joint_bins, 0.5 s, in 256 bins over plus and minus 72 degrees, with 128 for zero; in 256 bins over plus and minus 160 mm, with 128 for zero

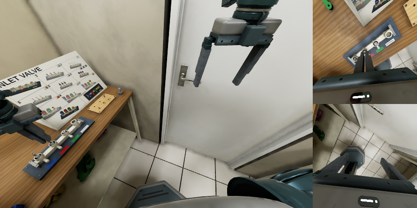R joints -13 137 40 125 -42 79 -121, 391 -267 315, 0 0 -100, -12 -99 0, 128. L joints 111 80 -104 130 -84 92 -100, 416 420 89, 0 0 -100, 50 -87 0, 6. Torso joints 638. Base. Camera 133 -13 514, 69 -12 -72, -18 -98 0

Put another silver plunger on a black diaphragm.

128 128 128 128 128 128 128 255 125 128 127 128 125 125 128 11 128 128 128 128
